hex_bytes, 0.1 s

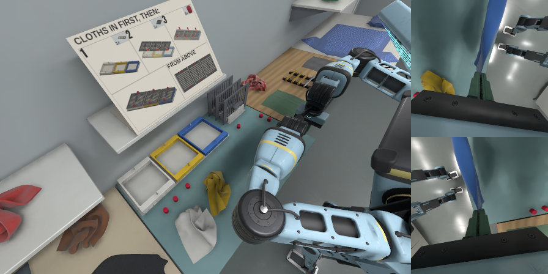R 384 649 551, 1 100 0, -72 1 70, 3. L 231 651 387, 0 100 -1, 72 -1 -69, 2. Base. Camera 821, -7 76 65, 100 9 0

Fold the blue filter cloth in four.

7FC76D802800800800F727F88887FE800800800FE8800800800
